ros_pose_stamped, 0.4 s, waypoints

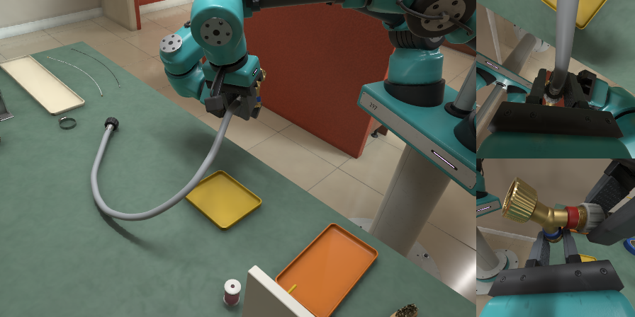R 685 -27 172, -45 89 -6, 83 44 33, 25. L 726 1 214, -32 -6 -94, 58 -80 -15, 32. Camera 1038 581 617, -37 -67 -64, -90 43 6
right_pose: {position: {x: 0.6853, y: -0.0272, z: 0.1720}, orientation: {x: -0.272, y: -0.675, z: -0.454, w: 0.513}}
right_gripper: {position: 0.0252}
left_pose: {position: {x: 0.7259, y: 0.0012, z: 0.2142}, orientation: {x: -0.934, y: -0.315, z: 0.166, w: 0.023}}
left_gripper: {position: 0.0322}

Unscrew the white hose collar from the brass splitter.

right_pose: {position: {x: 0.6850, y: -0.0261, z: 0.1714}, orientation: {x: -0.272, y: -0.677, z: -0.452, w: 0.513}}
right_gripper: {position: 0.0003}
left_pose: {position: {x: 0.7253, y: -0.0001, z: 0.2152}, orientation: {x: -0.939, y: -0.292, z: 0.105, w: -0.151}}
left_gripper: {position: 0.0452}
